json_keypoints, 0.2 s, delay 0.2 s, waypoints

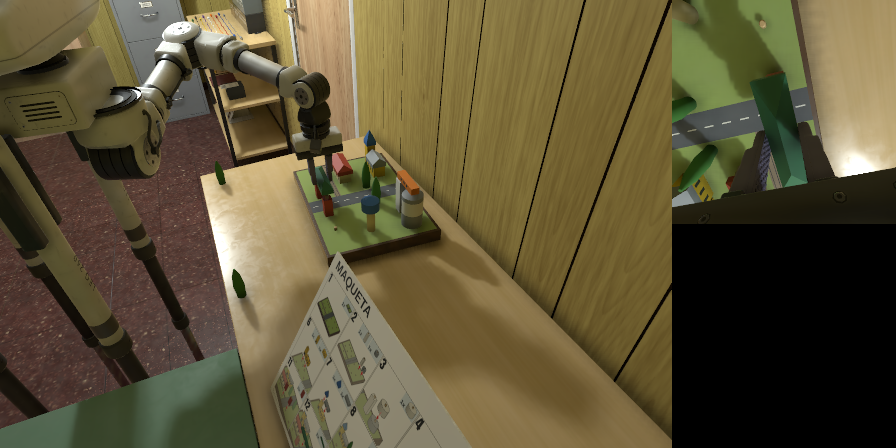R 624 106 116, 0 0 -100, -99 -11 0, 29. Base. Camera 557 -801 686, 8 78 -62, 98 -16 -8
{"arm": {"points": [623.7, 106.2, 236.4, 648.8, 108.8, 116.5, 599.8, 103.5, 116.3]}, "base": [0.0, 0.0, 0.000]}

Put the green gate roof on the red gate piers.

{"arm": {"points": [623.1, 104.7, 230.4, 634.0, 106.0, 110.5, 614.0, 103.8, 110.3]}, "base": [-0.5, -0.1, 0.000]}
